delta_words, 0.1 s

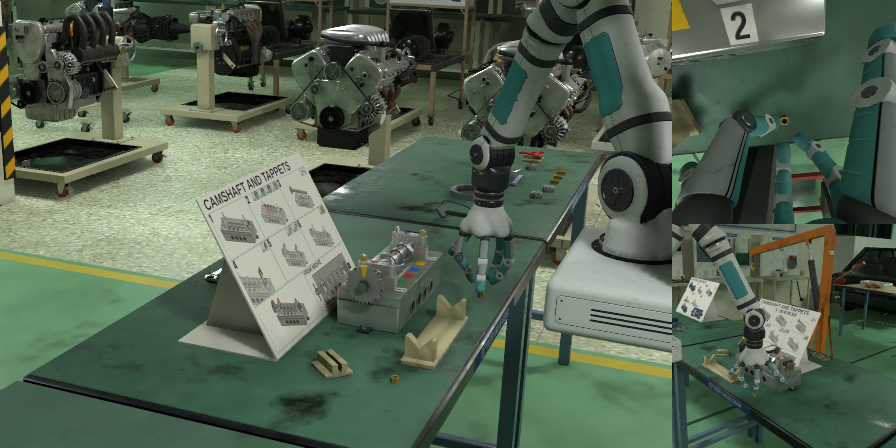R 313 627 1772, 0 100 0, 99 0 11, 26, tips 0 -21 147, 113 -37 129, 12 17 147, -13 17 147, -113 -37 129. Base. Camera 674, 1 29 96, 100 -3 0

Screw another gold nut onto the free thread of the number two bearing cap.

R down 19 away 1 open 1t500500500i499500500m500500500r501500500l500500500 B500500500
